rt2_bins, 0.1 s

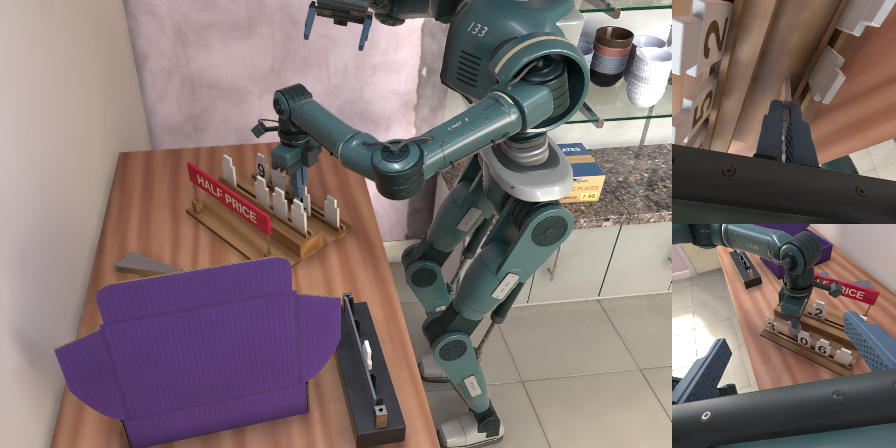R 377 -118 327, 32 85 -43, 95 -29 14, 110. L 482 85 76, -3 4 -100, -70 -71 0, 5. Base. Camera 578 1291 925, -11 -78 -61, -99 14 0

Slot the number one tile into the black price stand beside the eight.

0 128 128 128 128 128 128 0 127 132 146 128 128 139 255 128 128 128
